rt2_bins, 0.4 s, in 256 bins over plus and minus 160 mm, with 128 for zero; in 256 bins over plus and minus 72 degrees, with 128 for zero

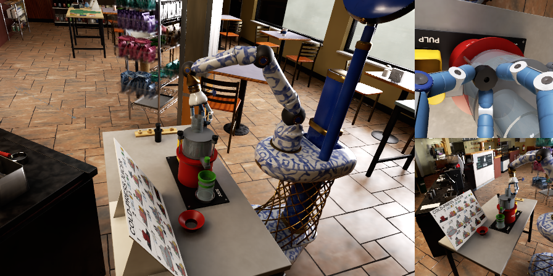R 474 -111 273, -24 33 -91, 41 89 21, 26, tips 0 -19 144, 19 13 146, -16 12 146. Base. Camera 924 1012 878, -34 -80 -50, -94 34 9

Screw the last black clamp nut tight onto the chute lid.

0 127 128 127 129 128 124 212 128 124 130 127 127 127 132 125 127 128 128 128
